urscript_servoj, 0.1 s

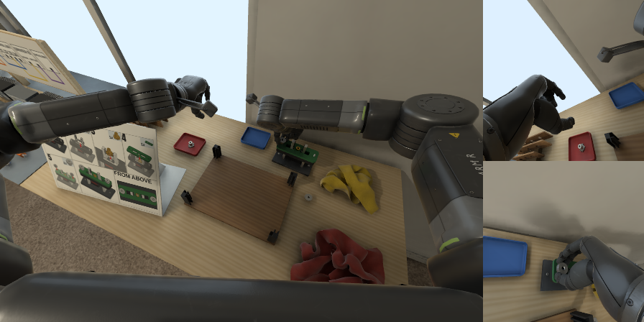R joints 83 21 -102 88 50 -93 122, 529 -128 97, 0 1 -100, 65 -76 0, 17, tips 15 31 124, 24 61 125, 6 65 125, -10 42 56, -22 41 51. L joints 82 50 -86 122 30 -65 71, 516 131 252, 35 -7 -93, -91 21 -36, 26, tips 15 -18 125, 15 -75 126, 6 -43 74, -10 -40 66, -21 -39 60. Torso joints 344. Base. Head 2 55. Camera 71 4 624, 56 2 -83, 4 -100 0
servoj([1.4413, 0.3728, -1.7887, 1.5390, 0.8784, -1.6195, 2.1241]) # right
rq_move(210) # right
set_thumb([0.015, 0.031, 0.124]) # right
set_index([0.024, 0.061, 0.125]) # right
set_middle([0.006, 0.065, 0.125]) # right
set_ring([-0.010, 0.042, 0.056]) # right
set_little([-0.022, 0.041, 0.051]) # right
servoj([1.4369, 0.8652, -1.4957, 2.1216, 0.5305, -1.1390, 1.2372]) # left
rq_move(186) # left
set_thumb([0.015, -0.018, 0.125]) # left
set_index([0.015, -0.075, 0.126]) # left
set_middle([0.006, -0.043, 0.074]) # left
set_ring([-0.010, -0.040, 0.066]) # left
set_little([-0.021, -0.039, 0.060]) # left
set_torso([0.344])
set_base([0.000, 0.000, 0.0000])
set_head([0.0363, 0.9611])

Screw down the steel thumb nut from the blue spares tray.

servoj([1.4077, 0.2608, -1.7310, 1.3474, 0.9928, -1.8053, 2.3667]) # right
rq_move(250) # right
set_thumb([0.015, 0.041, 0.122]) # right
set_index([0.023, 0.058, 0.124]) # right
set_middle([0.006, 0.059, 0.123]) # right
set_ring([-0.011, 0.044, 0.055]) # right
set_little([-0.021, 0.041, 0.051]) # right
servoj([1.4378, 0.8665, -1.4950, 2.1249, 0.5308, -1.1408, 1.2381]) # left
set_middle([0.006, -0.043, 0.073]) # left
set_ring([-0.010, -0.040, 0.065]) # left
set_base([0.000, 0.000, 0.0003])
